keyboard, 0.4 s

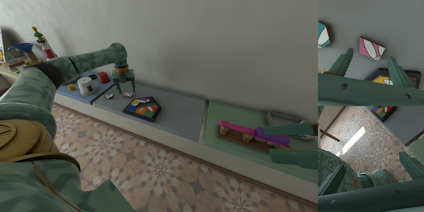R 231 207 120, -75 57 35, 62 39 68, 110. L -187 392 553, 0 100 -1, 99 0 14, 70. Camera 436, 0 68 73, 100 0 0

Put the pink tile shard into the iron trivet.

L> f14 w1
